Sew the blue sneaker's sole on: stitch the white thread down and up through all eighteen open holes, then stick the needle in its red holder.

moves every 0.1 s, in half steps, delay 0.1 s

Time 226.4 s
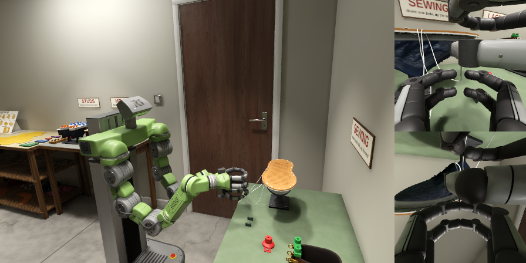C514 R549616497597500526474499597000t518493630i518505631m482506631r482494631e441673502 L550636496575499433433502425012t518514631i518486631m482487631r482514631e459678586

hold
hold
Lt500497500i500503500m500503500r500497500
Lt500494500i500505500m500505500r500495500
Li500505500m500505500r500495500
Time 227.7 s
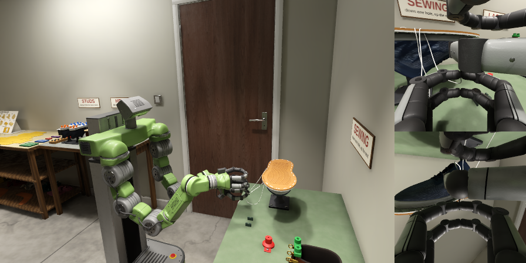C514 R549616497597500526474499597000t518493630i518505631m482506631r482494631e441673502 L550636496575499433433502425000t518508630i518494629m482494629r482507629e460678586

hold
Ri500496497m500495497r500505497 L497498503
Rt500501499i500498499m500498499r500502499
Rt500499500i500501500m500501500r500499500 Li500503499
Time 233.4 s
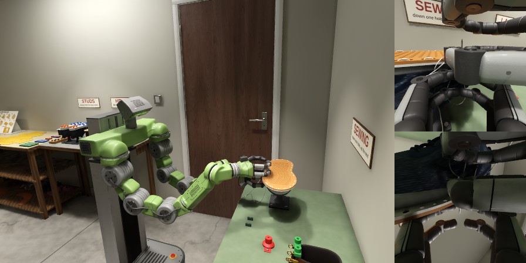C514 R574605500597500526474500597012t518486631i518514631m482514631r482486631e459657501 L573624499575500433433500425000t518506630i518494630m482494630r482506630e476667580

hold
hold
hold
hold
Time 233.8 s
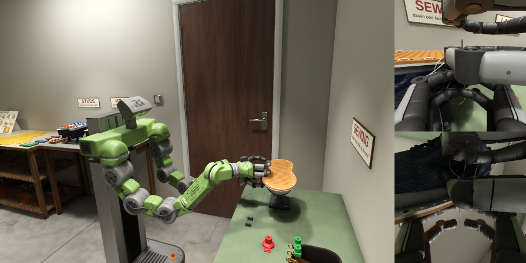C514 R574605500597500526474500597012t518486631i518514631m482514631r482486631e459657501 L573624499575500433433500425000t518506630i518494630m482494630r482506630e476667580

hold
hold
hold
hold
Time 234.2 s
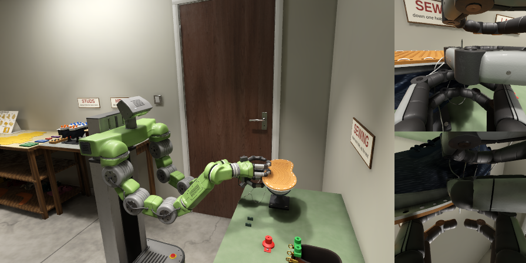C514 R574605500597500526474500597012t518486631i518514631m482514631r482486631e459657501 L573624499575500433433500425000t518506630i518494630m482494630r482506630e476667580

Rt500505500i500495500m500495500r500505500
hold
Rt500505500i500495500m500495500r500505500
Rt500504500i500495500m500495500r500505500
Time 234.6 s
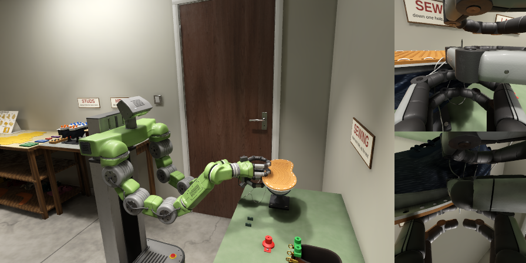C514 R574605500597500526474500597003t518491631i518509631m482510631r482491631e459657501 L573624499575500433433500425000t518506630i518494630m482494630r482506630e476667580

Rt500503500i500495500m500495500r500505500
Rt500504500m500496500
Rt500500499i500498498m500498498r500502498
Rt500502497i500495496m500495496r500505496
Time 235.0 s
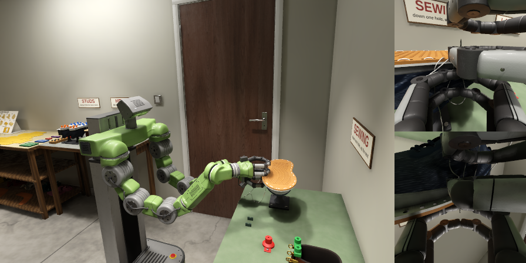C514 R574605500597500526474500597000t518493631i518506631m482507631r482493631e459657501 L573624499575500433433500425000t518506630i518494630m482494630r482506630e476667580

R496498502
R496498500t500503498i500495497m500494497r500506497
R496498500t500503499 Lt500498499
Lt500501500i500500499m500500499r500500499
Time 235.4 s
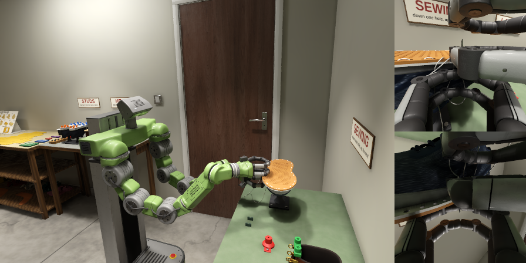C514 R573605500597500526474500597000t518493630i518506630m482506630r482494630e458657501 L573624499575500433433500425000t518506630i518494630m482494630r482506630e476667580

Lt500505500i500494500m500495500r500505500
Lt500507500i500492500m500492500r500507500
Lt500506501i500492501m500493501r500506501
hold
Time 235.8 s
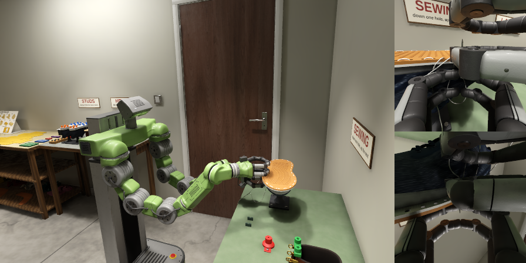C514 R573605500597500526474500597000t518493630i518506630m482506630r482494630e458657501 L573624499575500433433500425009t518513630i518488630m482488630r482512630e476667580

Li500498500
Lr500501500
L497498503t500503500i500497500m500497500r500504500
R498494501 L491498509t500505500i500495500m500495500r500506500
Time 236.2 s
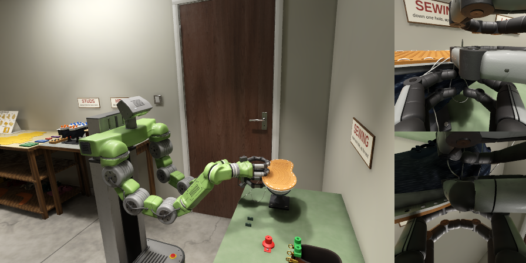C514 R573605500597500526474500597000t518493630i518506630m482506630r482494630e458657501 L573624499575500433433500425012t518514631i518486630m482486631r482514631e476667581

R498488501 L481498520
R496476502 L469498538
R496464502 L462498557r500501500
R496452502 L456498573
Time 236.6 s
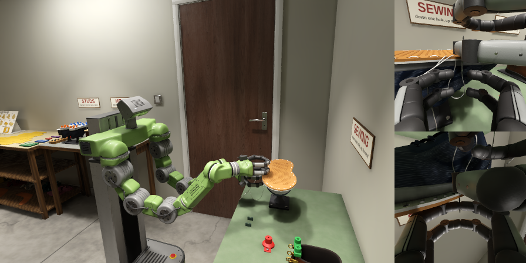C514 R573602500597500526474499597000t518493630i518506630m482506630r482494630e460654501 L569624505575500433433500425022t518519631i518481631m482481631r482519631e472670585

R489450494505508502500 L457498579
R473458479522520505500 L464498574
R453470464540536506500 L471498557
R430482444561554503500 L482500533
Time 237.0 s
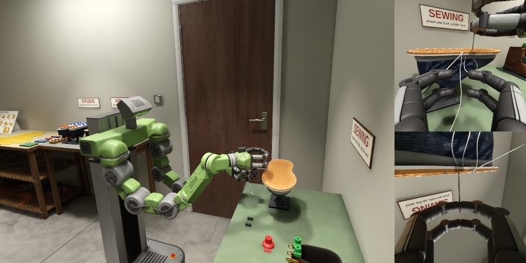C514 R569593496599500516484488598000t518493630i518506630m482506630r482494630e459652502 L561624520575500433433500425022t518519631i518481631m482481631r482519631e464675594

R416492431573566497500 L491500515
R411494426580570487500
R412494424578572478500
R413494425572570469500 L498498501
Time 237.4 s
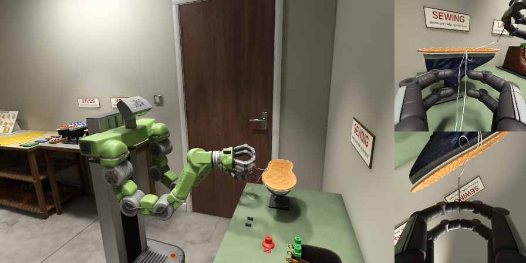C514 R550591478593500463527433569000t518493630i518506631m482506630r482494630e452657510 L559624523575500433433500425022t518519631i518481631m482481631r482519631e463675595

R416490431559564466500
R422484441540552473500
R428478449524538480500 L497498499502500499500
R433472454511528491500 L497496497504500498500
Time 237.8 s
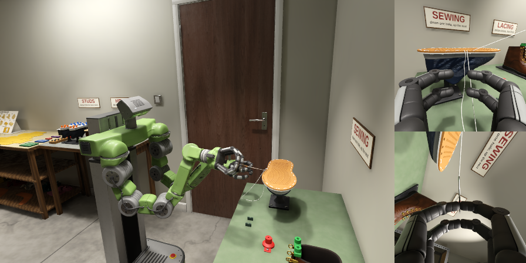C514 R535588465575500433530411534000t518493630i518506631m482506630r482494630e452656513 L559624524575500433433500425022t518519631i518481631m482481631r482519631e463675595

R432466452505520496500 L495492494506500493500
R424458445501512497500 L489486485515502484500
R416454433502506499500 L483482477523504478500
R408446424 L480476472530504473500
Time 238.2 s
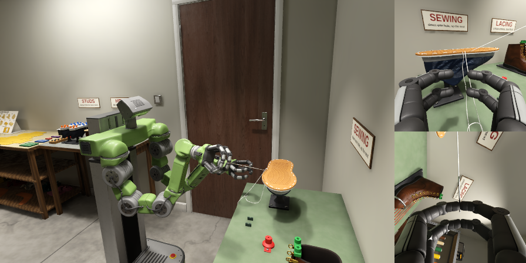C514 R519581454566500425531409527000t518493630i518506631m482506630r482494630e450652506 L558622521574499433433511427022t518519631i518481631m482481631r482519631e464674594

R402442420500502500500 L479474468532504470500
R402442420 L478472466534506469500
R402442420 L479472468533506467500
R403442419 L479472468532504468500
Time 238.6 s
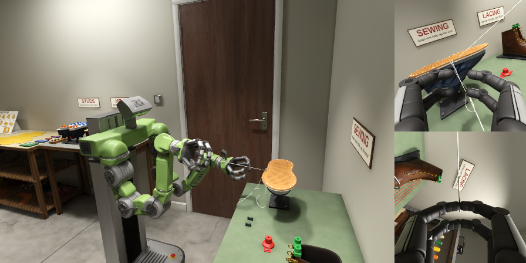C514 R496568434565500424531409526000t518493630i518506631m482506630r482494630e443643490 L553616513571500430438547437022t518519631i518481631m482481631r482519631e466672589

R402442420 L479472468532504468500
R402442420 L479472468532506468500
R402442422 L479472468531506466500
R402440422e431448413 L480472470531506466500
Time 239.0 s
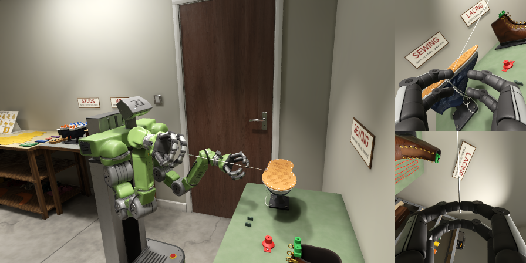C514 R476555416565500424531409526000t518493630i518506631m482506630r482494630e428631474 L549610506568500427451574454022t518519631i518481631m482481631r482519631e468669584

R402442420 L480474470531504466500
R402442420 L483474468529504467500
R402442422 L490478465525504473500
R403442423 L506484460518504481500
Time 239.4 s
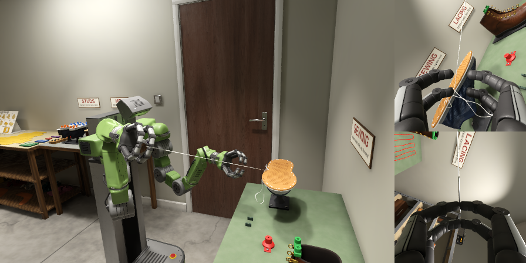C514 R458545400565501424531409526000t518493630i518506631m482506630r482494630e411618460 L546606499566500425468590471022t518519631i518481631m482481631r482519631e470665579

R407444426 L520490453510502489500
R415448434 L532494450
R425456442 L536498453
R442464454 L530500464
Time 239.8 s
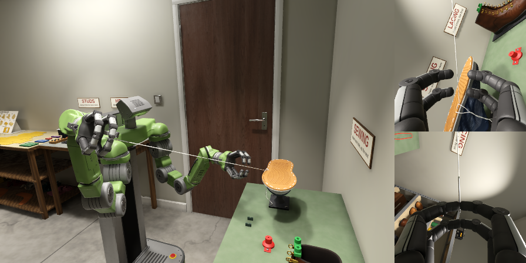C514 R437533383565501424531409526000t518493630i518506631m482506630r482494630e396605454 L552604487565501424474594478022t518519631i518481631m482481631r482519631e474660573

R456472467 L522498477
R468480479 L512498488
R476486487
R485490491
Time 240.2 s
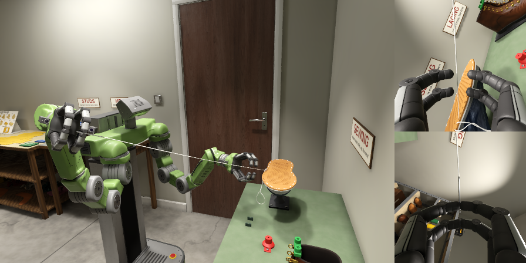C514 R430529377565501424531409526000t518493630i518506631m482506630r482494630e391599453 L555604483565500424474594478022t518519631i518481631m482481631r482519631e476658570

R492492497 L499498503
hold
hold
hold
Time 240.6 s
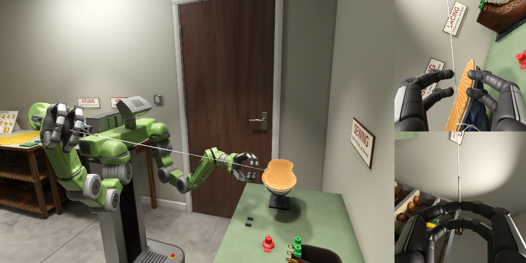C514 R429528376565500424531409526000t518493630i518506631m482506630r482494630e390598453 L555604483565500424474594478022t518519631i518481631m482481631r482519631e476657570

hold
hold
R499496507
hold
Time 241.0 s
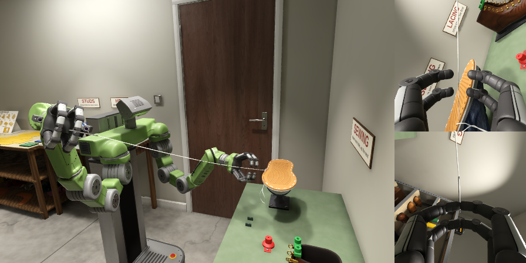C514 R429528376565500424531409526000t518493630i518506631m482506630r482494630e390598453 L555604483565500424474594478022t518519631i518481631m482481631r482519631e476657570

hold
hold
hold
hold
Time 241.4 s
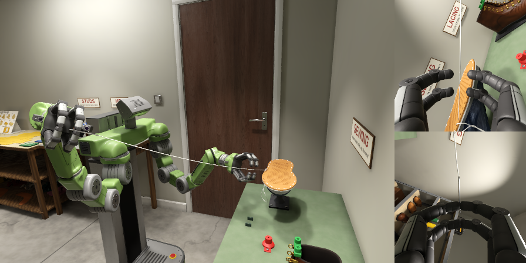C514 R429527376565500424531409526000t518493630i518506631m482506630r482494630e390598453 L555604483565500424474594478022t518519631i518481631m482481631r482519631e476657570

hold
hold
hold
hold
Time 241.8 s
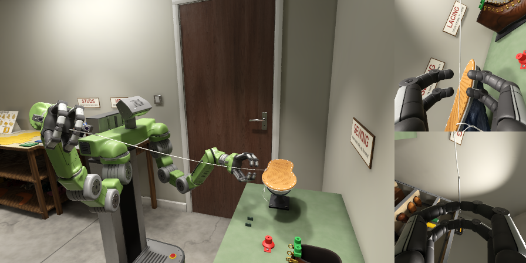C514 R429527376565500424531409526000t518493630i518506631m482506630r482494630e390598453 L555604483565500424474594478022t518519631i518481631m482481631r482519631e476657570

hold
hold
hold
hold
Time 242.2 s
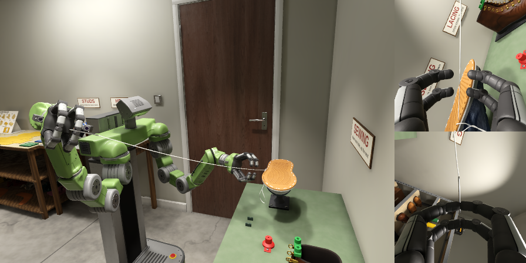C514 R429527376565500424531409526000t518493630i518506631m482506630r482494630e390598453 L555604483565500424474594478022t518519631i518481631m482481631r482519631e476657570

hold
hold
hold
hold
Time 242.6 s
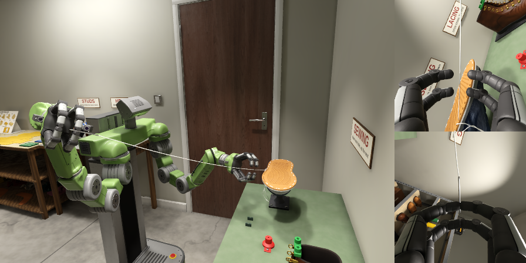C514 R429527376565500424531409526000t518493630i518506631m482506630r482494630e390598453 L555604483565500424474594478022t518519631i518481631m482481631r482519631e476657570

hold
hold
hold
hold
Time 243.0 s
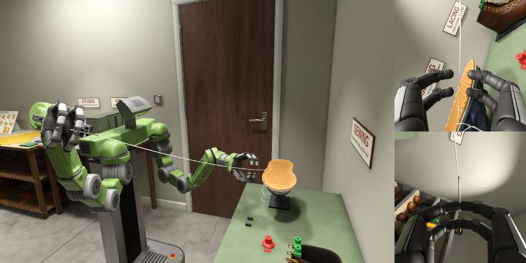C514 R429527376565500424531409526000t518493630i518506631m482506630r482494630e390598453 L555604483565500424474594478022t518519631i518481631m482481631r482519631e476657570

hold
hold
hold
hold
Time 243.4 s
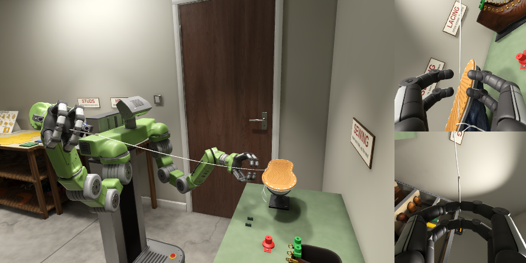C514 R429527376565500424531409526000t518493630i518506631m482506630r482494630e390598453 L555604483565500424474594478022t518519631i518481631m482481631r482519631e476657570

hold
L498498505
hold
L498496505
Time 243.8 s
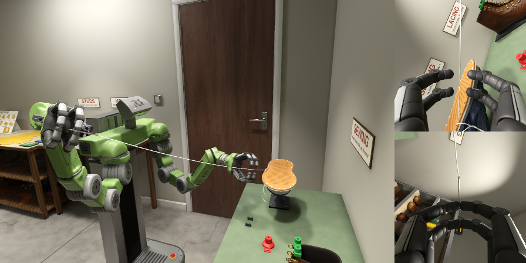C514 R429527376565500424531409526000t518493630i518506631m482506630r482494630e390598453 L555604483565500424474594478022t518519631i518481631m482481631r482519631e476658571

Lt500496500i500503500m500503500r500497500
L497498503t500494500i500505500m500505500r500495500
Li500505500m500505500r500495500
Lt500497500i500505500m500505500r500495500
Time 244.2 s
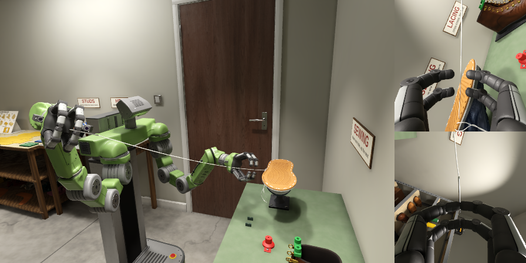C514 R429527376565500424531409526000t518493630i518506631m482506630r482494630e390598453 L555604483565500424474594478014t518515631i518484631m482484631r482516631e476658571

Lt500497500i500505500m500505500r500495500
Lt500497500i500505500m500505500r500495500
Lt500496500i500505500m500505500r500495500
Lt500496500i500505500m500505500r500495500
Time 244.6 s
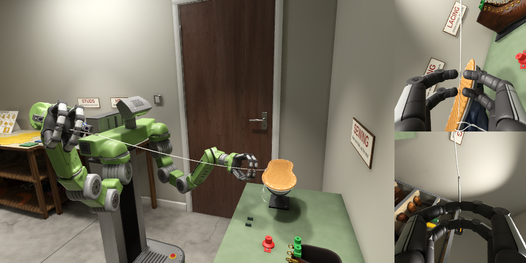C514 R429527376565500424531409526000t518493630i518506631m482506630r482494630e390598453 L555604483565500424474594478003t518510631i518491631m482491631r482509631e476658571

Lt500496500i500505500m500505500r500495500
Lt500496500i500504500
R501500506 Lt500499498i500503498m500503498r500497498
R510506517504498494500 L500498504498500501500t500496497i500506496m500507496r500493496
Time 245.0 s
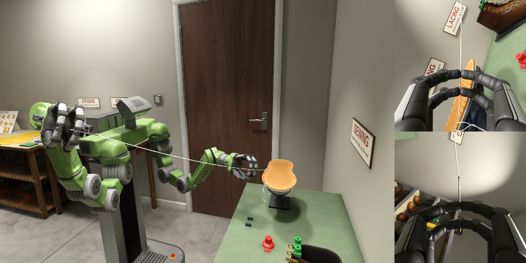C514 R429527376565500424531409526000t518493630i518506631m482506630r482494630e391599453 L555604483565500424474594478000t518507632i518494631m482494632r482506632e476658571

R524514533508496490500 L501494506495500503500
R545530559516494482500 L500478515481502511500i500506497
R562542582522492477500 L502460528463502524500
R574548594527490472500 L504438542441504540500
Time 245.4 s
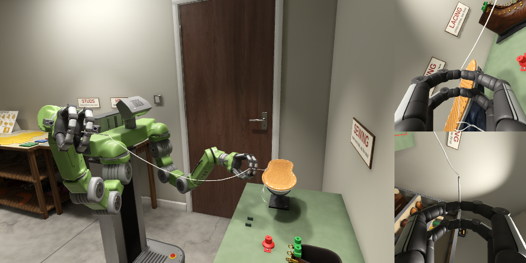C514 R438534388568500427518403517000t518493630i518506631m482506630r482494630e396608456 L555600486565495424465587465000t518507631i518495630m482494631r482506631e476658572

R576550599529490471500 L503422554428508549500
R577554601531488471500 L503414560422512551500
R577554601531488472500 L505412564423514548500
R579554600531488472500 L509410573432512540500
